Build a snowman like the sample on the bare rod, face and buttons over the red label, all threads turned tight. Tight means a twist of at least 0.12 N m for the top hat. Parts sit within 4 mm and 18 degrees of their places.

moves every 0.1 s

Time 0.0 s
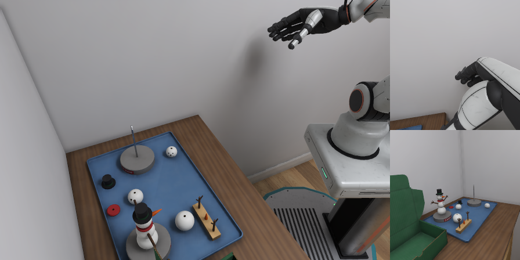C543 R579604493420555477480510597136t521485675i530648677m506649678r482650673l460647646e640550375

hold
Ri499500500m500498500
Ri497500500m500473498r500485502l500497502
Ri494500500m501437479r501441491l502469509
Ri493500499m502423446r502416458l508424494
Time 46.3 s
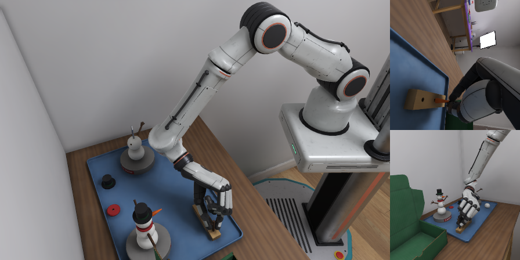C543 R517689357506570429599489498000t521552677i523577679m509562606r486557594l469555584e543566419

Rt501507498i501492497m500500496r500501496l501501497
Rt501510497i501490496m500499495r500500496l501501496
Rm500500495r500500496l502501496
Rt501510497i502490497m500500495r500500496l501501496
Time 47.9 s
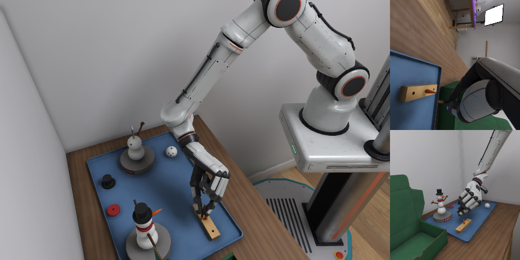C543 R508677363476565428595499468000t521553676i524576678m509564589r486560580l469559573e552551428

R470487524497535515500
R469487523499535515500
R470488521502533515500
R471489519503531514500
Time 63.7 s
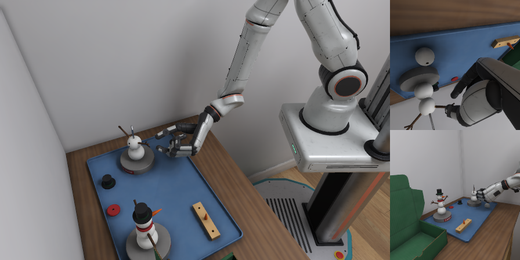C543 R473670423401505490510569429006t521547677i522586678m509562605r486557593l470556585e562541446

hold
hold
hold
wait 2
Rt500494501i499509502
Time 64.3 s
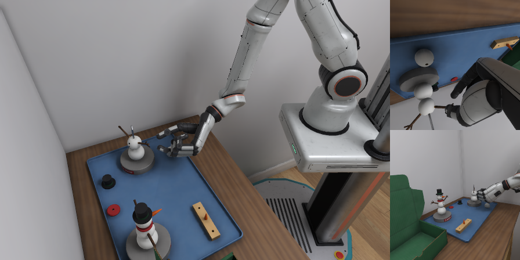C543 R473670423401505490510569429007t521546677i522586678m509562605r486557593l470556585e562541446

Rt499475504i498529504
Rt500458503i498544502
Rt500448497i499545497
Rt501462495i502533494
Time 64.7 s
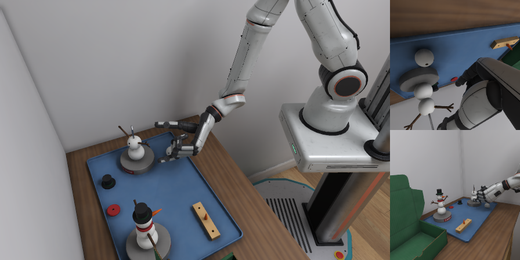C543 R473670423401505490510569429081t521497678i520636679m509563605r486557593l470556585e562541446

hold
Ri501508498
hold
hold
R498496495496504499500t500510501i500487502
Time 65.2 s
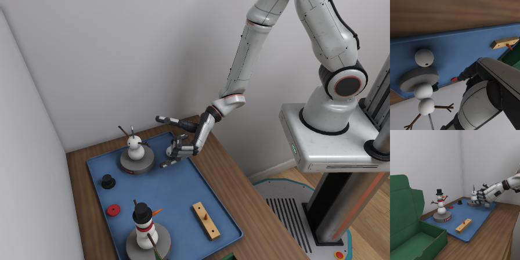C543 R473670423401505490510569429100t522485675i522649676m509563605r486557593l470556585e562541446

R494492488491508497500t500515501i500488502
R489486480485514496500t500515501i500489501
R485481474479518496500t500512500i500490500
R482478470475521496500t500512500i500488500
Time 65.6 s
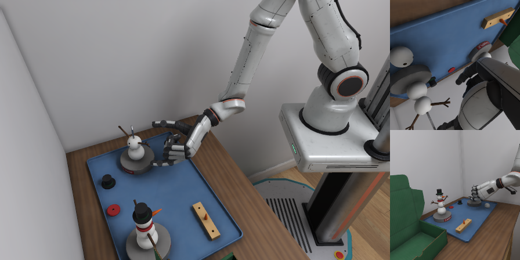C543 R468665416401510509498552415074t522502677i522633678m509563605r486557593l470556585e564539438

R482478469473522496500t500513500i500489500
R481477469470522497500t500512500i500488500
R481476470468521498500t500510499i500488499
R482477473468520498500t500509495i500488494
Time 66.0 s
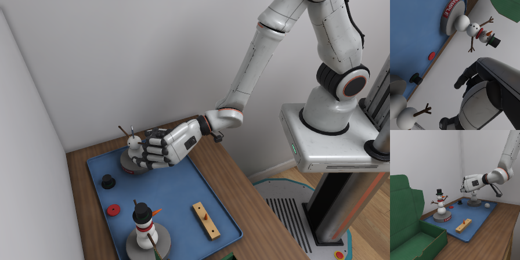C543 R460657404409526533469512406051t522517677i522616678m509562605r486557593l470556585e568538426

R482478474467520499500t499509489i500488484
R482480476467520500500t501509483i501491484
R483483480467519500500t500504490i500497491
R484488485467518499500t501503491i501499495
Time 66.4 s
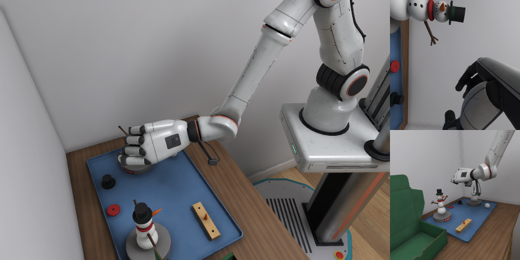C543 R452650394422547541442470424032t523529661i522603661m509562605r486557593l470556585e570538419

R486494490467519498500t501504495i501497495
R487500496468519497500t500502496i500499497
R488505501467519497500t501500499
R488511506467519496500i500501501
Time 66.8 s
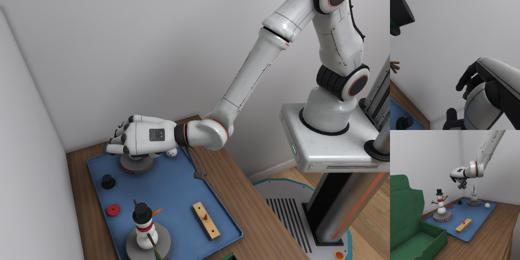C543 R447651391436570532423445467030t523531656i523602657m509563605r486557593l470556585e568540415

R489517509468519496500t500499500
R491522512469520496500t499500500
R492525513469521495500
R492529508470522495500
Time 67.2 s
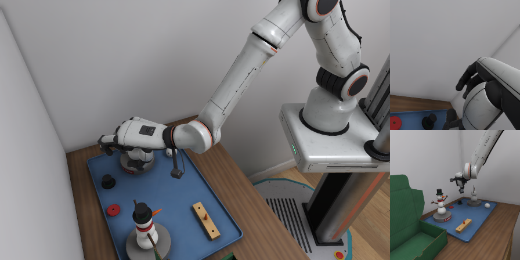C543 R443660393447584514417446513030t523531656i523602658m509563605r486557593l470556585e563545414

R492532502472522495500
R493533494474521496500
R494531489477519496500
R495530483481516495500
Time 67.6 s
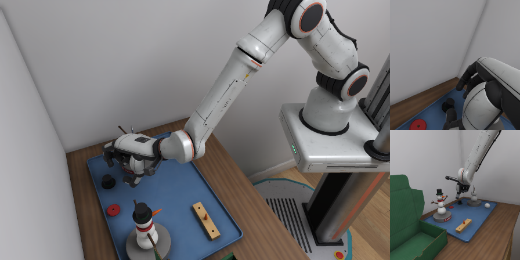C543 R439676390455589491428470562030t523531656i523602658m509563605r486557593l470556585e556553410

R495528479484514494500
R496526476486512494500
R496524477487511495500
R497520480489509496500
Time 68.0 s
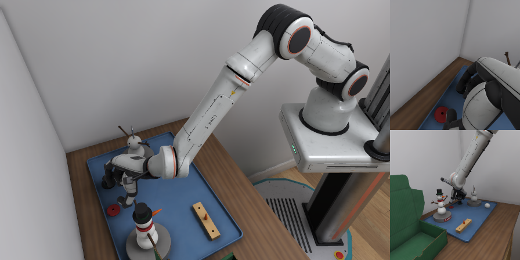C543 R437689379460589478441492580030t523531656i523602658m509563605r486557593l470556585e550563404

R498514485492506497500
R499506493496503498500
hold
hold
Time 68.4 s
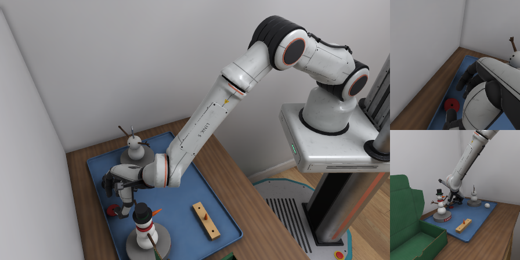C543 R436693375461589475446500584030t523531656i523602658m509563605r486557593l470556585e548567402

hold
R500505501
R499512500
R498517500
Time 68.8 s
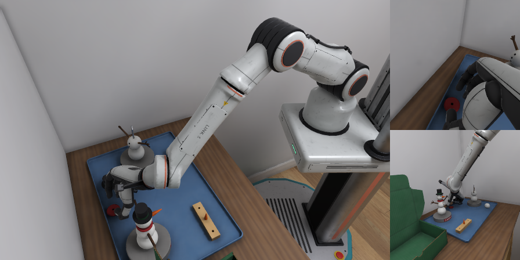C543 R436696375461589475445500584030t523531656i523602658m509563605r486557593l470556585e547569402

R497518499
R498514499
R499509499
R500504500
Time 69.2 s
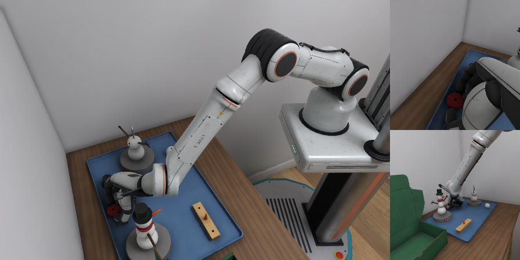C543 R435702374461589475445500584030t523531656i523602658m509563605r486557593l470556585e545575401

hold
hold
Rt500503499i500497499
Rt501505499i501495499
hold
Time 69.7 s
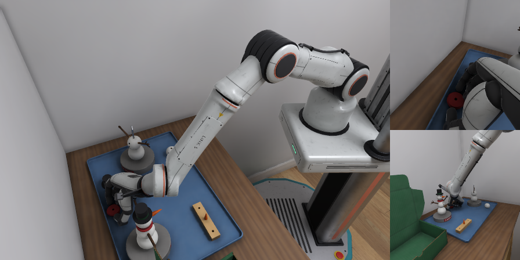C543 R435703374461589474445500584026t523533655i523599657m509563605r486557593l470556585e545575401

Ri501496499
Ri500494500
Rt500503500i500495500
Rt500500499i499500500
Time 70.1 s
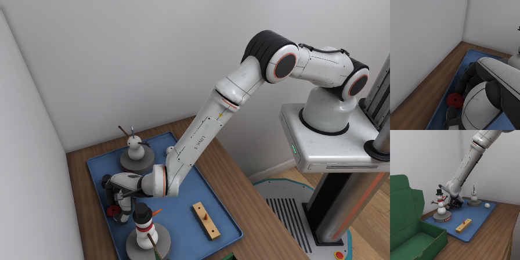C543 R435703374461589474445500584021t524535655i524594657m509562605r486557593l470556585e545575401

Rt500503499i500499499m500499499l500500499
R501499501t500504498i500497498m500499496r500501497l500500497
Ri501496498m500499495r500500496l501500496
Rt500504499m500500495r500500496
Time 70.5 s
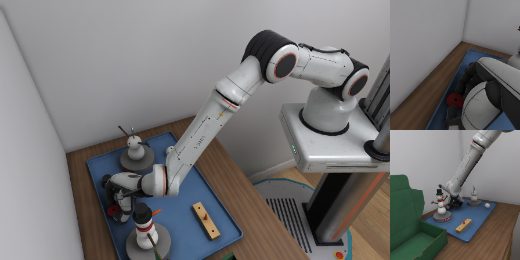C543 R435703374461589475445500584020t524537654i524594656m509562601r486558591l470556582e545575401

Ri501495499m500500495r500500496l501501496
Ri500497499m500500496r500500496
Rt500503499m500500496r499501496l500501497
R501496501m500501497l500501498
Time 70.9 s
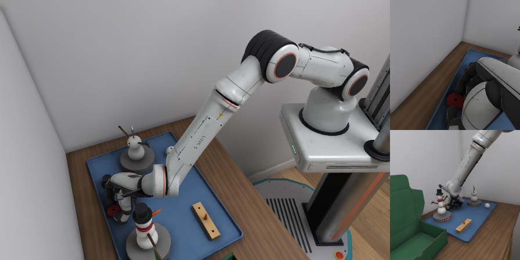C543 R435703374461589475445500584020t524537655i524594656m509562596r486558586l470557578e545575401

R501491501r499502498l500501498
R501486501
R502482502
R506476507500502500500
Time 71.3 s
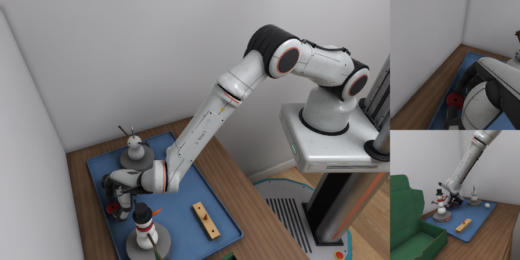C543 R435698374461588474445500584020t524536655i524594656m509563594r486559584l469558576e547571401

R511469514500504500500
R520463522500507500500t501504499r500500499
R525459528500510500500i501496499m500500499r500501498l500500499
R527458531500511499500t501505499i501495499m500501497r500501497l500501498
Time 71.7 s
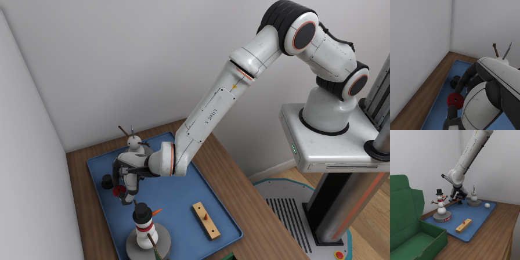C543 R442683383458588478454500589020t524537655i524594656m509563594r486559583l469558576e554558406

R527457532500511499500t500506498i501495498m500501497r500501497l500501498
R527458532501511499500t500507498i501494498m500501497r500501497l500501498
R526459534501512499500i501493497
R521461539501513499500m500500498
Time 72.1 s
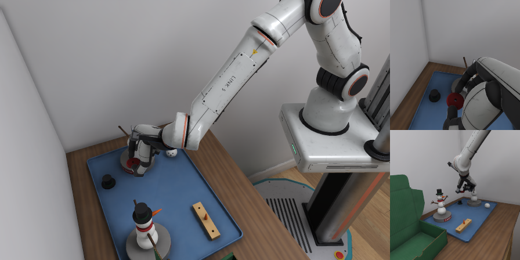C543 R452667395455588484467500594021t524537655i524594657m509564590r486560580l469559573e566543413

R514466544500513499500l501500499
R506474545500512499500
R499482544501511499500
R495490534501508499500
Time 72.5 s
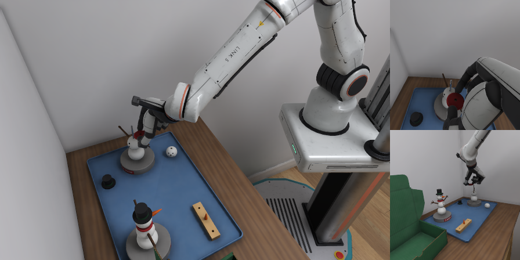C543 R457653415453588493486501599021t524537655i524594656m509564589r486560580l469559572e571537421

R495496523501505499500
R497498512501503500500
Rt501505498i501496498r499501499
Rt500503499i500497499m500500501r500501500l500500501
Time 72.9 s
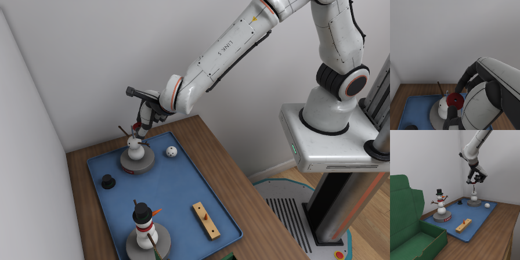C543 R455652422454589496491500600021t524537655i524594656m509564589r486561579l469559572e570537422

Rm500500503r500500502l501499502
R500500501m500499503r500499503
R494501506m500499503l501499502
R488501512500500499500
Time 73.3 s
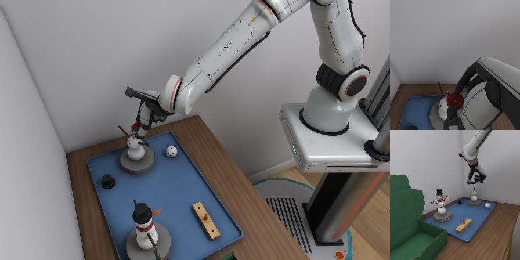C543 R454652422453588496491500600020t524537655i524594656m509563592r486560582l469558574e569538422

R484502515
R483503515500500499500
R488505511t501504499r500500501l501500501
R495506506i501496499r499500500l501500500
